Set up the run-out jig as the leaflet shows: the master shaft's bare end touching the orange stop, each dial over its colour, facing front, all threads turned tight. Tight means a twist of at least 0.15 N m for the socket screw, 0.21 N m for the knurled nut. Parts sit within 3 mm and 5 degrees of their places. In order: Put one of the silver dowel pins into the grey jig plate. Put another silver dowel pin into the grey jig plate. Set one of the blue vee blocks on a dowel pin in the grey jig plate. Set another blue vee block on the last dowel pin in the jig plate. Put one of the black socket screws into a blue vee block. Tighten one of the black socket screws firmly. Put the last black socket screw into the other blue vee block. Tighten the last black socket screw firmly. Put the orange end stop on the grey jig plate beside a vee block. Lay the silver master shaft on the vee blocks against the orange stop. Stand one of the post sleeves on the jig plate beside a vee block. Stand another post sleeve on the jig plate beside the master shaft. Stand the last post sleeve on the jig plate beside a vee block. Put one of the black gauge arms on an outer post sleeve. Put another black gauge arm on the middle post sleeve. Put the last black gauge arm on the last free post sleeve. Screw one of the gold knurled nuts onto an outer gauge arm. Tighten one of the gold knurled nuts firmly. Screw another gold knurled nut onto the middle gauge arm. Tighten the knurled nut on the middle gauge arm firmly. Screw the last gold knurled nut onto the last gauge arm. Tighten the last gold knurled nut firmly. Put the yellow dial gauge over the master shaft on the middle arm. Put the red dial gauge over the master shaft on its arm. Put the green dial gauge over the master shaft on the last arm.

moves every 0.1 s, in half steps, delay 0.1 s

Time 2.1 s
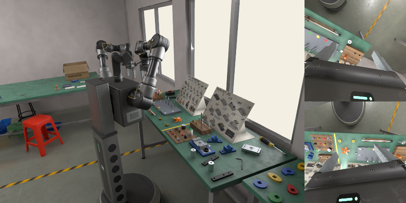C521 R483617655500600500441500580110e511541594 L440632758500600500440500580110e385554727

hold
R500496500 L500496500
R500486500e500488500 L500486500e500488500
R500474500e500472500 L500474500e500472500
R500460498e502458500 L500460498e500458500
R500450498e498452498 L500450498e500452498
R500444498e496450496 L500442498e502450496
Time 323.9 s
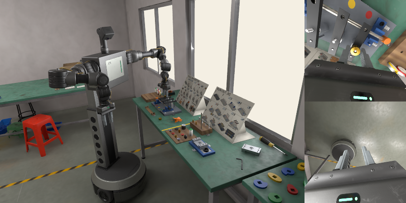C521 R420656553500600500439500421041e367571532 L522684740500600500444500583033e515583791

L498500500500452500500
Re500500500 L498502500500406500500e500500502
L500502500500384500500
L502500500500382500500
L500500500500380500500
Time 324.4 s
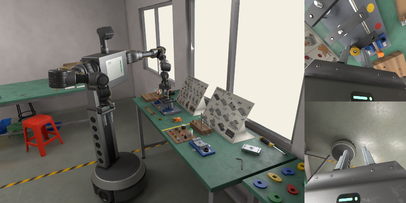C521 R420656553500600500439500421041e367571532 L522684740500600500403500525033e515584792

Re500502500 L500500500500380500500e498500502
Re500496500 L500500500500380500500
L500498500500378500500
L498500500500380500500
L500500500500380500500
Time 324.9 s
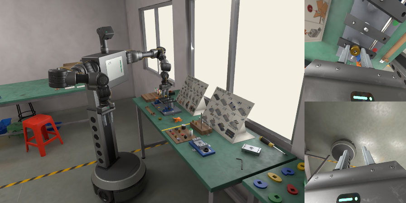C521 R420656553500600500439500421041e367571532 L522684740500600500430500429033e515585792

L500500500500380500500e500500504
L500500502500380500500
L500500500500382500500
L500500500500380500500
L500500500500378500500e500500502
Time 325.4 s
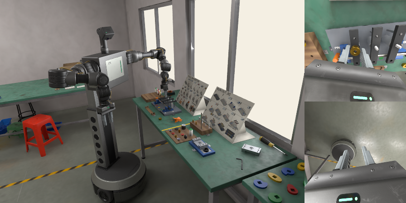C521 R420656553500600500439500421041e367571532 L522685740500600500526500404033e514586793

L500500500500382500500
L500500500500380500500
L500500500500380500500
L500500500500382500500e500500502
L500500500500380500500
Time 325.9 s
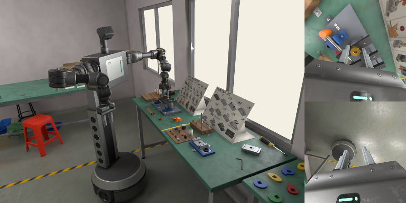C521 R420656553500600500439500421041e367571532 L522685740501600500596499474033e514587793

L500500500500380502500
L500500500498378502500
L500500500500380500500e500500502
L498500500500380500500
L500498500500380500500
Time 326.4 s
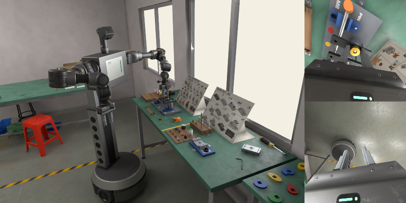C521 R420656554500600500439500421041e367571532 L522685740500600500571500570033e514587793

L500500500500386500467
L500500500500426500500
hold
hold
hold
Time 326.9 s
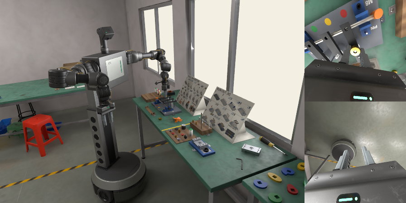C521 R420656554500600500439500421041e367571532 L522685740501600500525500597027e514589794

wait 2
L500500500500546500500e502490500
L500500500500592500500
L500500500500616500500
L500500500500620500500
L500500500500620500500e502494498
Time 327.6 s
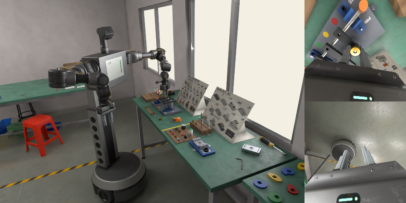C521 R420656553500600500439500421041e367571532 L522685740500600500576500565027e514588794

L500500500500620500500
L500500500500620500500
L500500500500620500500
L500500500500622500500e502492500
L500498500500622498500
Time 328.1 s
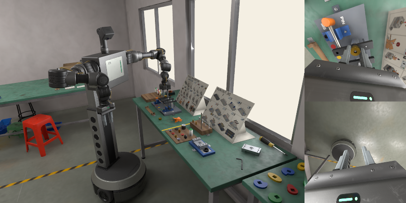C521 R420656554500600500439500421041e367571532 L522685740500600500594500467027e514587793

L500498500500620498500
L500498500500618498500
L500498500500620498500e502490500
L500498500500620498500
L500498500500620500500
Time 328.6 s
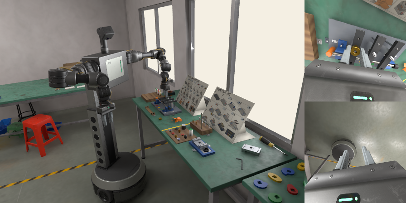C521 R420656554500600500439500421041e367571532 L522685740500600500519500402027e515585792

L500498500500620500500
L500498500500620500500
L500498500500620500500e502492500
L500498500500622500500
L500498500500622500500
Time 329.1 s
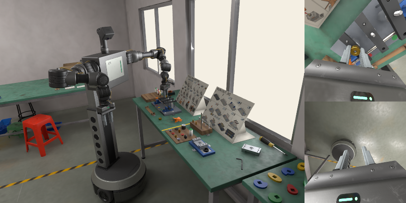C521 R420656554500600500439500421041e367571532 L522685740500600500425500434027e515584792

L500498500498620500500e498494502
L500498500498620500500
L500498500500620498500
L500498500500622498500e502494500
L500498500500622500500
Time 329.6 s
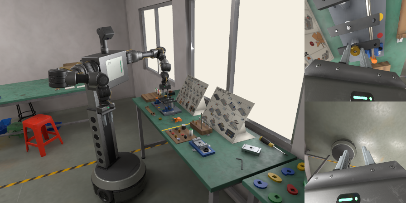C521 R420656554500600500439500421041e367571532 L522685740501600500405501531028e515584792

L500498500500614500500
L500500500500576500500
L500500500500534498500
hold
L500500500500502500500
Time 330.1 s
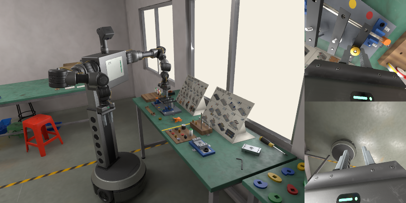C521 R420656554500600500439500421041e367571532 L522685740500600500443501582027e515583792

hold
hold
L500500500500500500510
L500500500500500500506
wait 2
L498488500
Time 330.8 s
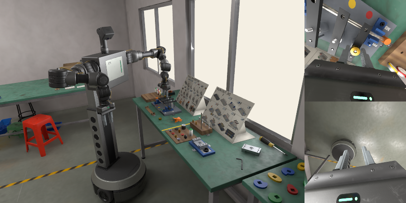C521 R420656554500600500439500421041e367571532 L522685740500600500444501583033e515583792

L498466500
L500436500e491466512
L502410502500496500500e487452515
L502398502500486500507e483448519
L506400504500474502500e483454515
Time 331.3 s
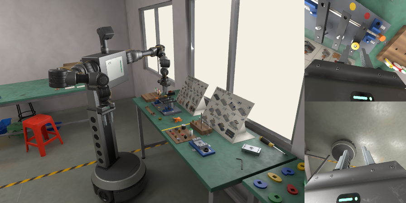C521 R420656554500600500439500421041e367571532 L522671740501600499442501581033e512575795

L510422507502460502500
L516456509502446502500
L518484509500436500500
L521498511500432500500
L519500511500432500500
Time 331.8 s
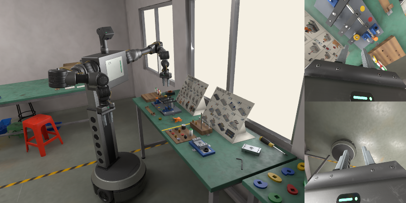C521 R420656553500600500439500421041e367571532 L525657742500600499414501550040e510571798

L519500511500434500500
L516500509500434500500e498496502
L518500509500434500500
L518500509500436500500
L516500509500442500500
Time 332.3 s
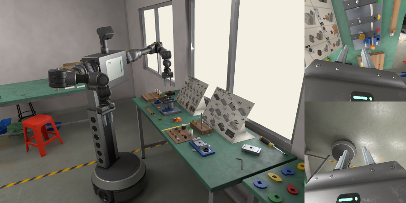C521 R420656553500600500439500421041e367571532 L530657744500600500400500494040e509571799

L512500507500452500500
L510500505500460500500
L508500506500470500500
L506498504500480500500
L504498502500490500500
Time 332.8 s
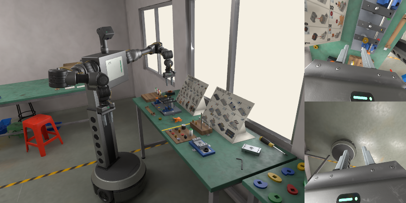C521 R420656554500600500439500421041e367571532 L533657746500600499409500458040e509572799

hold
hold
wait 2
B501500501
B509500507
B522500519
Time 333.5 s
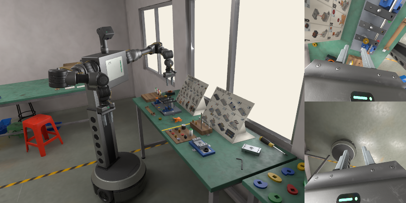C521 R421656554500600500439500420041e370571531 L533657747500600499410500456040e509572800

B537501529
R514502499 L512508499 B549501532
B557501539
L504502500 B560501542
L498498502500498500500 B557500543
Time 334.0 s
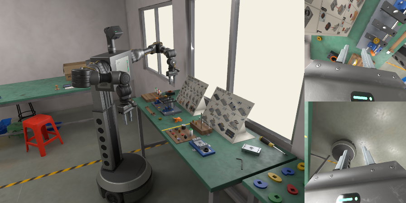C521 R464656551500600500452500412041e420571521 L544657759500600500418500442040e513572809

B547500538
L494498502 B536499530
B521499518
R490498499 L494498498 B507498507
L492494496 B500498513
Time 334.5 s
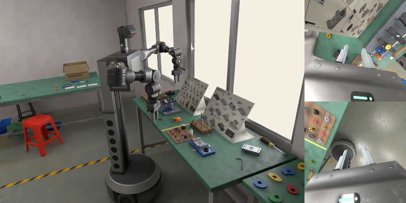C521 R497656553499600500462500407041e450571518 L555658769500600499425499433040e517572813

B499498521
R500498504 B499498521
hold
R506502502
hold
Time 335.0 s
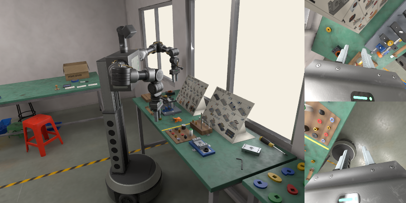C521 R501656556500600500466500406041e457571519 L549657774500600499429500430040e510572817

hold
hold
R500498502
hold
hold
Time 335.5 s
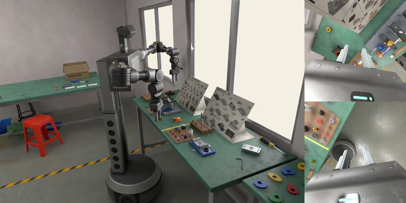C521 R501656556500600500466500406041e456571519 L549657774500600499429500430040e510572817

hold
hold
L500500502500492500500 B500500500
L504500506500482500500e500488498
L508500508500470500500
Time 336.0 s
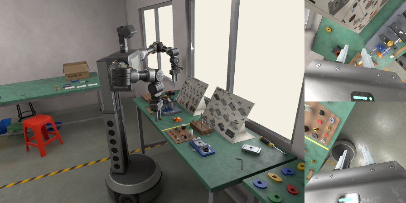C521 R501656556500600500466500406041e456571519 L549657774500600500431500428040e510571817

L510500509500460498500
L511500511500446498500
L513500515500436498500
L515500515500432498500e500500500
L515500517500432498500e500494498
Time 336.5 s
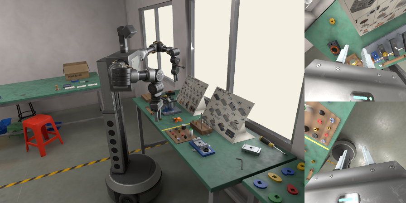C521 R501656556500600500466500406041e456571519 L552657777502600500468500405040e510571817

L515500517500432498500e498496500
L515498515500432498500
L513498515500432498500
L513500515500432498500
L515502517498432496500
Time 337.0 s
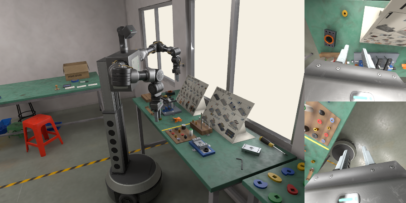C521 R501656556500600500466500406041e456571519 L556657781503600501527500404040e509572817

L517500517498432496500
L515500515498432498500
L515500515498432498500
L515500515498432498500e500496500
L513500517498432496500
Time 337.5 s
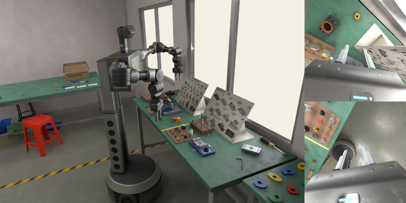C521 R501656556500600500466500406041e456571519 L560657785505600501577497436040e509573817

L515498515498432496500
L513500515498432496500
L515500515498432496500
L515500517496432496500
L515500515496432496500
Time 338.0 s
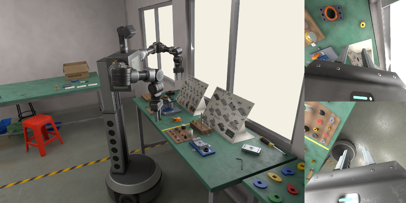C521 R501656556500600500466500406041e456571519 L563657789507600502599493490040e509574818

L515500515496432496500
L515500515496432496500e506496496
L515498517496432496500
L515498515496432496500
L515500517496432496500
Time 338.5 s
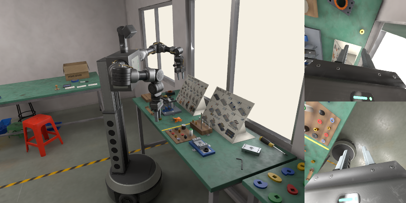C521 R501656556500600500466500406041e456571519 L567657793509600503587491548040e510574817

L515500515496432496500
L515500515494432496500
L515500515494432496500
L515500517494434494500e502496498
L515500517496432494500e504486496
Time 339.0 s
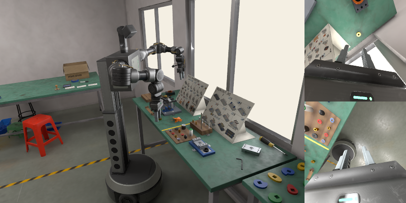C521 R501656556500600500466500406041e456571519 L571657797510599503545493589040e511575817

L515500515494432494500
L515504515494432496500
L513514515494434496500
L513540513494442496500
L511568511496452496500
